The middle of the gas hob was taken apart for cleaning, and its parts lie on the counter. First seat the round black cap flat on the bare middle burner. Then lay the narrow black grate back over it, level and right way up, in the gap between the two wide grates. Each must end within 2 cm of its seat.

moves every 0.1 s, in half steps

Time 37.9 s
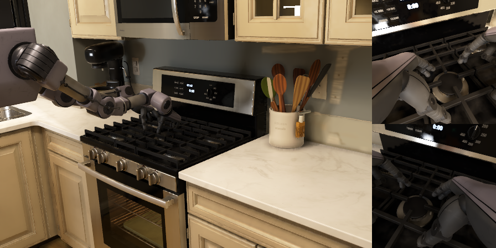C516 R472645734471591531570499571092t515494624i525599626m505603625r489540565l473537559e413594643 L452645753532590469430500429093t515506624i526395625m505401626r489460565l473462558e361594695

R508434448 L447434510i500501500
R507442439m500498500 L438440510t500499500i500502501r500500501
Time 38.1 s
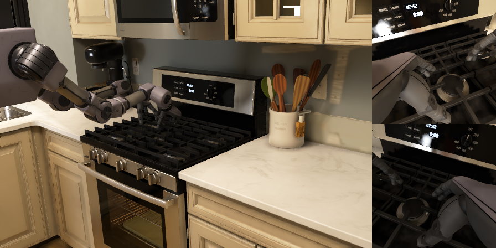C516 R472638729471591531571499571090t515494624i525599626m505600626r489540566l473537559e411598640 L447639754532590469430500429093t515506624i526396625m505401626r489460565l473462560e358598693

R508446438 L441446511i500502501
R508456448 L450454510i500502501
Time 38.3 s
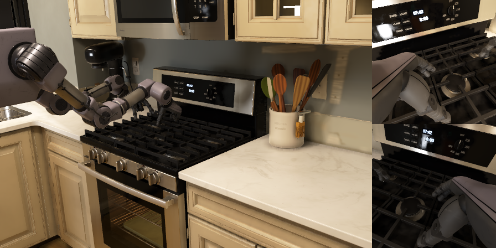C516 R473632722471591531571498571090t515494624i525599626m505599626r489540566l473537559e410602637 L441633755532590469430500429092t515506624i526397625m505401626r489460566l473462560e355602693

R506468464 L462466507i500503501
R504478476 L474478504i500503500
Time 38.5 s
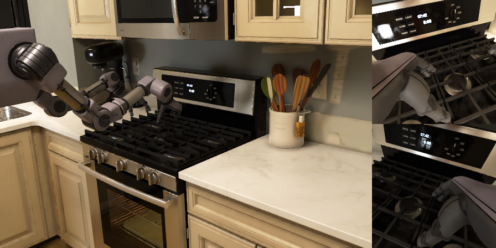C516 R474629718471591531571498571090t515494624i525599626m505599626r489540566l473537559e410603635 L437629755532590469430500429091t515505624i526398626m505401626r489460566l473462560e352604693

R501488487 L488490503
L497498502
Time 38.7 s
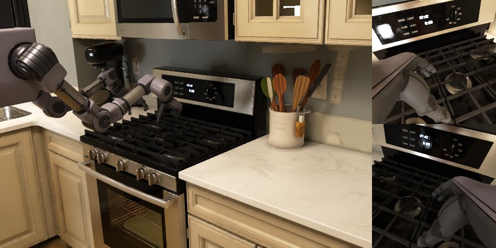C516 R474627716471591531571499571090t515494624i525599626m505599626r489540566l473537559e411604634 L435628756532590469430500429090t515505624i525401626m505401626r489460566l473462560e352604693

R500500500
hold
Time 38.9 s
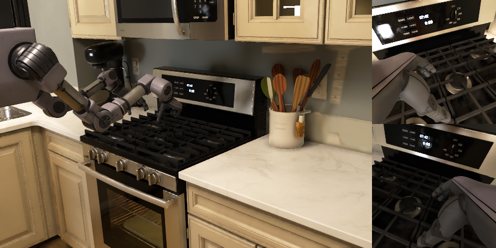C516 R474627716471590531570499571090t515494624i525599626m505599626r489540566l473537559e411604634 L435628756532590469430500429090t515505624i525401626m505401626r489460566l473462560e352604693

hold
hold
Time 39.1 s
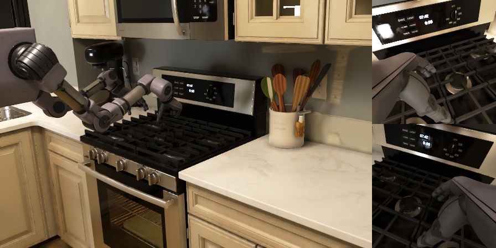C516 R474627716470590531570499571090t515494624i525599626m505599626r489540566l473537559e411604634 L435628756532590469429500429090t515505624i525401625m505401626r489460566l473462560e352604693

hold
hold
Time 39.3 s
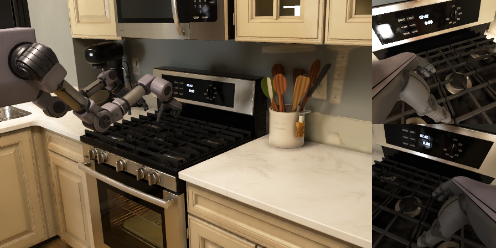C516 R474627716470590531570499571090t515494624i525599626m505599626r489540566l473537559e411604634 L435628756532590469429500429090t515505624i525401625m505401626r489460566l473462560e352604693

hold
hold
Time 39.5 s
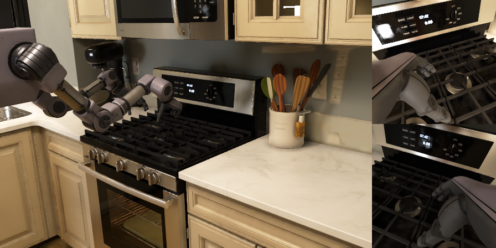C516 R474627716470590531570499571090t515494624i525599626m505599626r489540566l473537559e411604634 L435628756532590469429500429090t515505624i525401625m505401626r489460566l473462560e352604693

done
